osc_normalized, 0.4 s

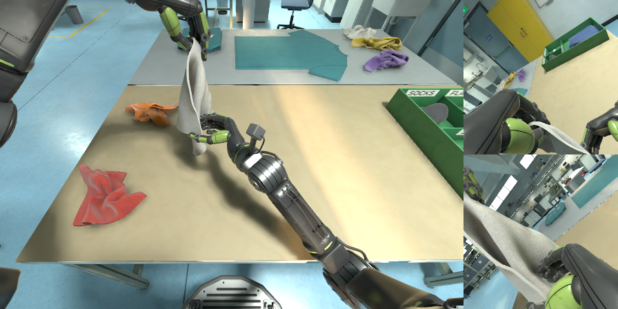R 485 90 984, 25 96 -9, 97 -25 -1, 45, tips 15 17 124, 21 77 125, 4 77 125, -12 78 121, -28 79 109. L 527 77 1153, 6 -20 -98, -34 92 -20, 0, tips 17 -50 121, 23 -59 127, 3 -53 124, -13 -50 122, -27 -52 109. Base. Head 0 50. Camera 100 1 1333, 64 0 -77, 0 -100 0

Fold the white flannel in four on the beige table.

[0.000, 0.000, 0.000, 0.000, 0.000, 0.000, 0.05, 0.000, 0.000, 0.000, 0.000, 0.000, 0.000, 0.000, 0.000, 0.000, 0.000, 0.000, 0.000, 0.000, 0.000, 0.000, 0.000, 0.000, 0.000, 0.000, 0.000, 0.000, 0.99, 0.000, 0.000, 0.000, 0.000, 0.000, 0.000, 0.000, 0.000, 0.000, 0.000, 0.000, 0.000, 0.000, 0.000, 0.000, 0.000, 0.000, 0.000, 0.000, 0.000]
